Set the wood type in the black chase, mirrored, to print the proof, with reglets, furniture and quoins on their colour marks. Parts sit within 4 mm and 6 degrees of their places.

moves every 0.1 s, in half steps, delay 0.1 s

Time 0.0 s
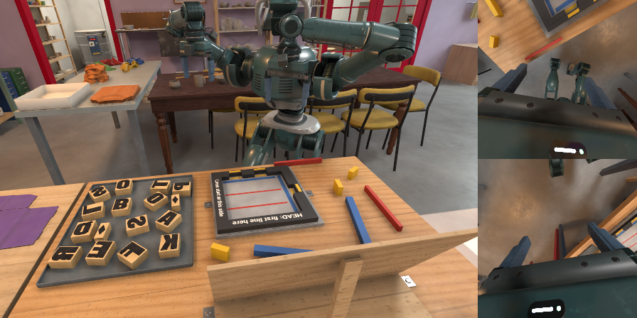C530 R459557501500600499584500446110e431516569 L533568453500600500416499554110e607525448

hold
B502500503
B508499512
B515497525
B523496538
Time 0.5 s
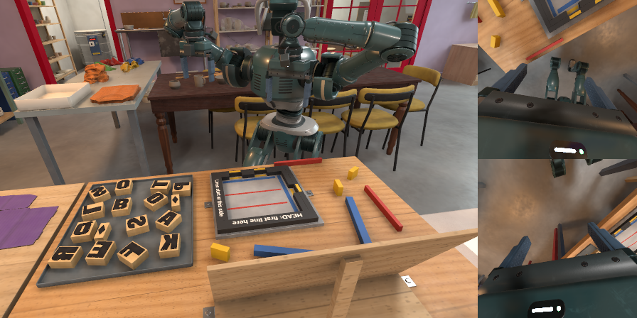C530 R459557497500600499585500448110e430516567 L534568451500600500415499552110e608525448

B530495548
B536495557
B541495565
B545495571
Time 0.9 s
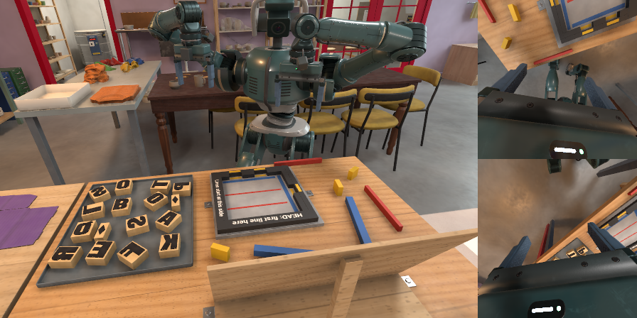C530 R460557473500600499592500461110e422516541 L541568440500600500408499538110e614525448

B547494575
B547494577
B547495577
B546495574
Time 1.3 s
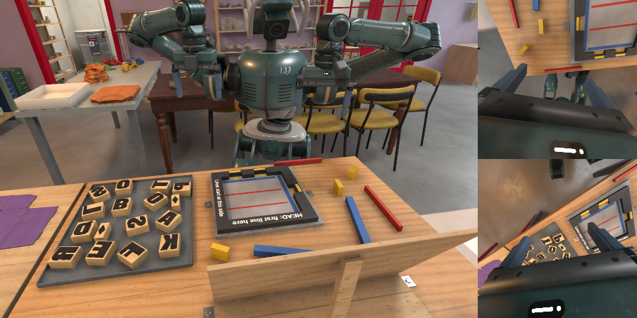C530 R468557439500600499599500483110e416516497 L555568425499600500401499516110e624525450

B543495569
B539495562
B533495554
B527496545
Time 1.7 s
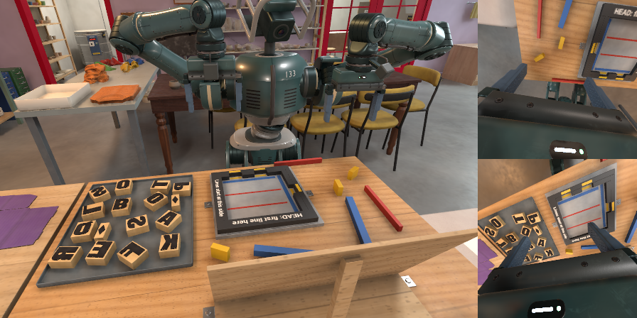C530 R481557413500600500600500502110e420516455 L569568415499600500400499498110e634525453

B521497534
B513498521
B505499509
hold
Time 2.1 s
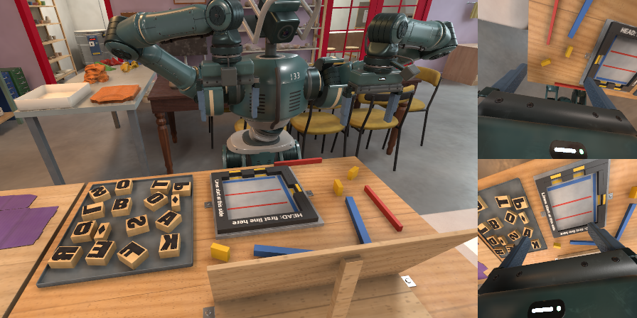C530 R491557399500600500599500513110e425516434 L578568410499600500401499487110e638525455

hold
hold
hold
hold
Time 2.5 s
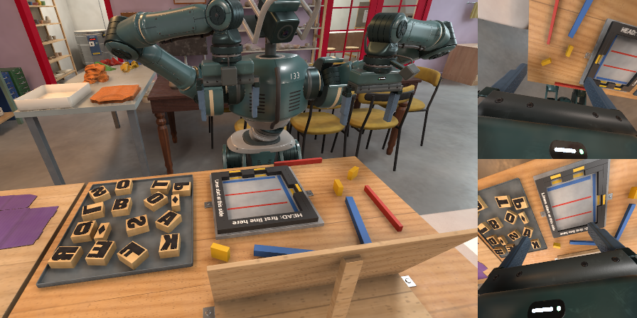C530 R491557399500600499599500513110e425516434 L578568411499600500401499487110e638525455

R494510499 L497510488500502500460
R487526499 L494524473500506500460
R473548496 L487546451500510500460
R463564496 L482560433500512500460
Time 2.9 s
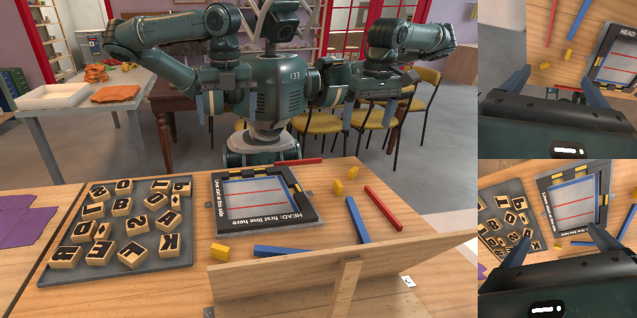C530 R489561399500600499599500513110e424518434 L577572407499600500401499490092e637526453

R458576494e461540507 L479570422502514499460
R458582494e461540509 L480572420500516500460
R456582496e463542510 L480572420500516500460
R456580496e466544511 L479574422500516500500
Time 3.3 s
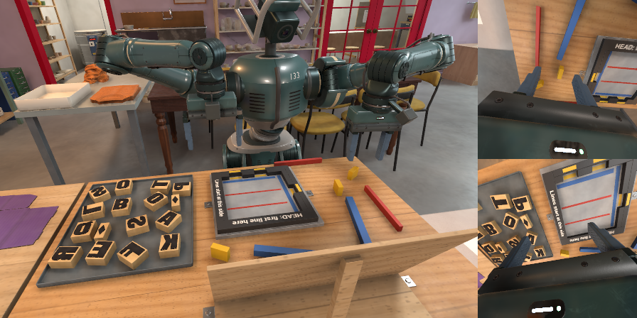C530 R480578398500600499599500513110e416526435 L573587390500600501400500501056e630531441

R461572495502500499500e471542510 L481574431500514500500
R468560495e477536508 L486568442498510501500
R477542498e486522507 L493552464498506501500
R487526499 L496534483
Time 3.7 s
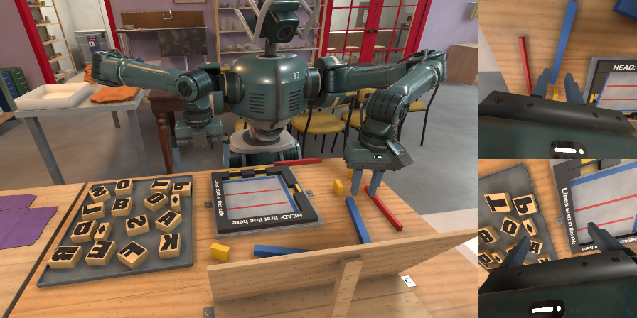C530 R472592397500600500599500513110e409535437 L569600377500600502400499510030e621539431

R494510499 L499516496
hold
L500500500
L500498500500502500500
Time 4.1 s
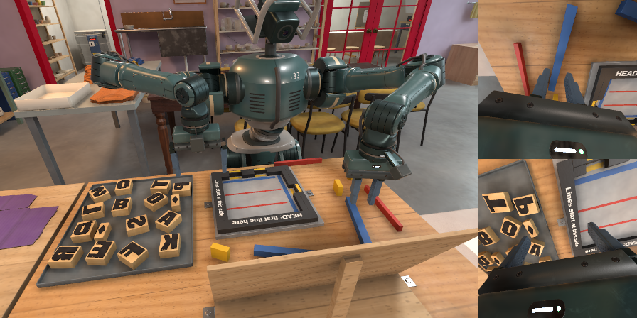C530 R470595396500600500599500513110e408537438 L569605375500600501401499511030e620542430

hold
R500500500
L499502498
L499514496
L500528493
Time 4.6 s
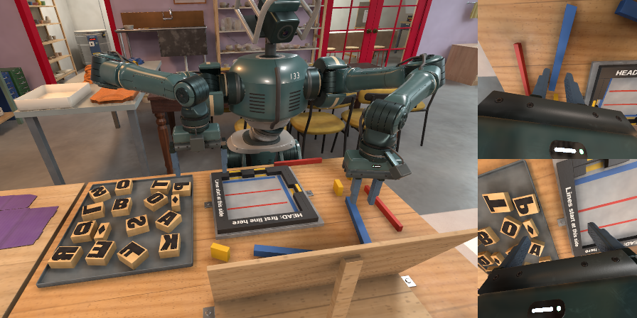C530 R471595396500600500599500513110e408537438 L569605375500600501401499512030e620542429

L499542491
L498548489
L498544489498498501500e492514491
L499536491
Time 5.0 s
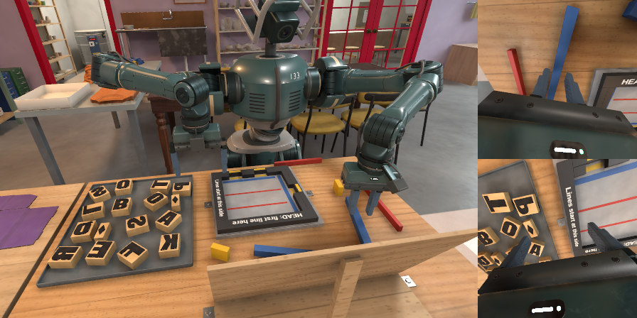C530 R471595396500600500599500513110e408537438 L569613373499600501401499511030e619546428

L500522493
L501514497
hold
L500502500
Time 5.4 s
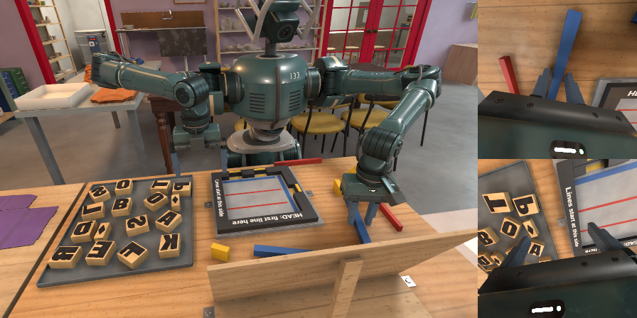C530 R470595396500600500599500513110e408537438 L569619372499600501401499510030e618548427

L500500500500500500480
hold
hold
hold
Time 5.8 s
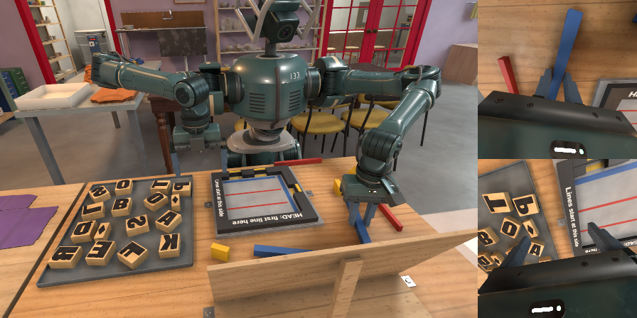C530 R470595396500600500599500513110e408537438 L569619372499600501401499511020e618548427

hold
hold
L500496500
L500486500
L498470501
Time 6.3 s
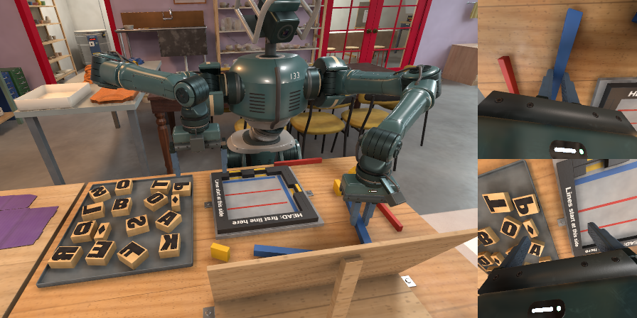C530 R470595396500600500599500513110e408537438 L569618372499600501401499511017e618548427

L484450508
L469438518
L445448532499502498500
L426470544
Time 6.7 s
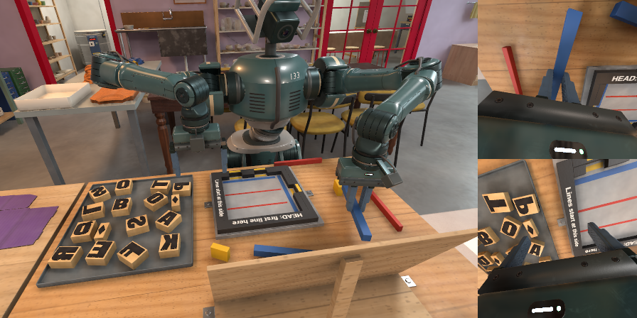C530 R471595396500600500599500513110e408537438 L565609374499600500401499511018e617543427

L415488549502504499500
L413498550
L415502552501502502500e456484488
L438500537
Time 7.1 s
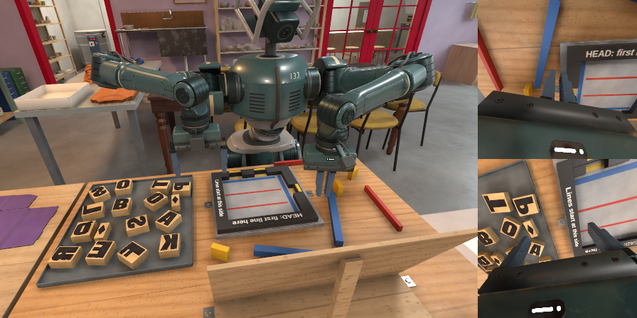C530 R470595396500600500599500513110e408537438 L546605386500600501401500513009e610540425

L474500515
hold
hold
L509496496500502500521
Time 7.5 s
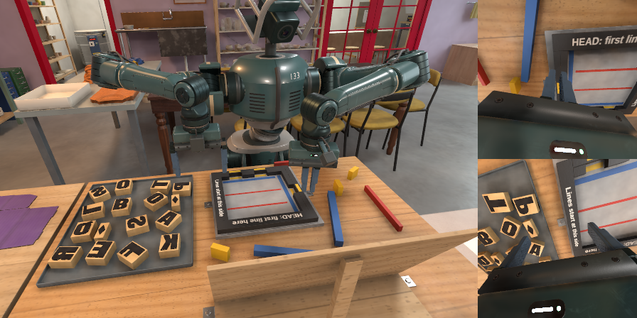C530 R471595396500600500599500513110e408537438 L540605389500600501401499513009e605538424

L523492492
L545488484500504500500
L560488479500506500500
L564494477500508500500
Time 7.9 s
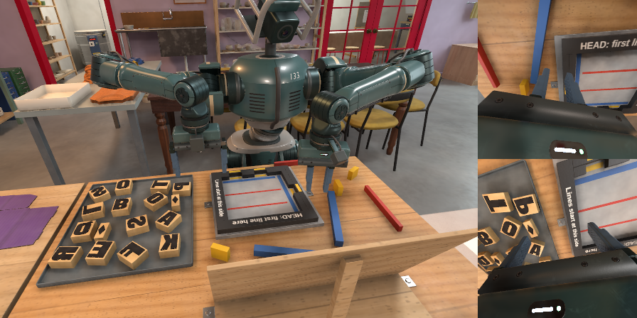C530 R470595396500600500599500513110e408537438 L547603387500600501401499516030e609538425

L555502478500506500500
L536512486500504500500
L517514493
L506510498
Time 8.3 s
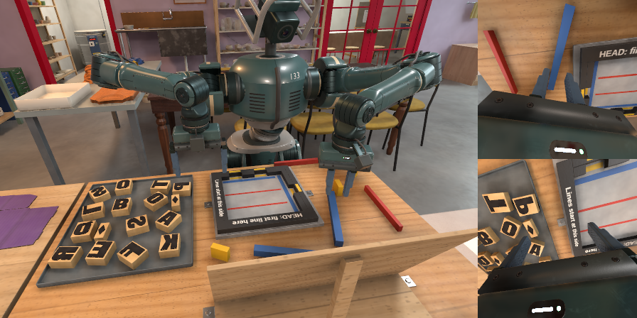C530 R471595396500600500599500513110e408537438 L556604383499600501402499520030e616540428

hold
hold
hold
L498514497
L497528492
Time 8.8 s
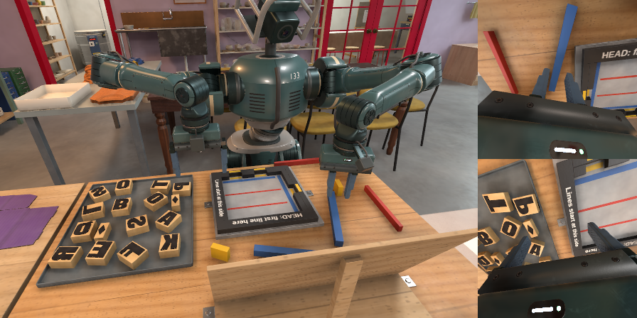C530 R470595396500600500599500513110e408537438 L557605383499600501402499520030e617540428

L498542489
L497548488e488516489
L496544491e485514488
L497532492500498500500e493516493
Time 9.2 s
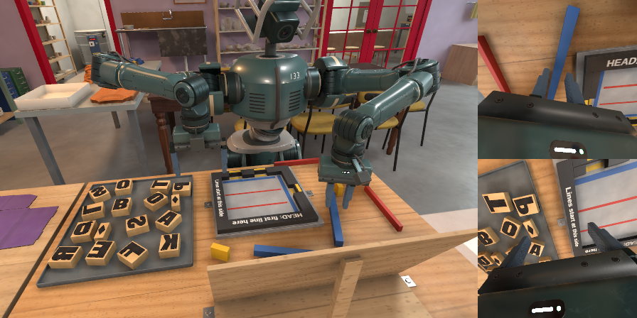C530 R471595396500600500599500513110e408537438 L557614381499600501402499520030e615544426

L498522494
L499514496
hold
hold
